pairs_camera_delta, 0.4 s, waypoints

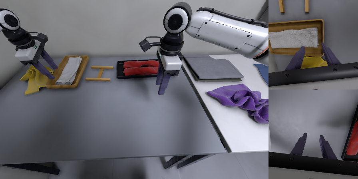R 112 -11 476, 0 67 74, -4 -74 67, 46. L -427 -93 576, -1 51 86, 13 85 -51, 60. Base. Head 0 48. Camera 465, 0 -67 -74

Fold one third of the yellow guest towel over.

L: position x=-12 y=-14 z=-30 rotation rx=-3.1 ry=-2.4 rz=-4.1 | base forward=+0 left=+0 turn_left=+0.0
